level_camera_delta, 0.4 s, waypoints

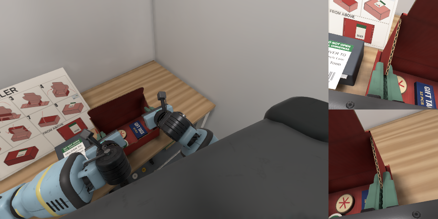R -71 471 371, -50 49 71, 83 4 56, 2. L -238 474 246, -53 52 66, 77 -1 63, 3. Base. Head -25 52. Camera 614, 0 79 62, 100 0 0

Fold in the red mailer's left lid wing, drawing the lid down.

R509529491523500516498 L511524487525501518501 B500500500 E500500
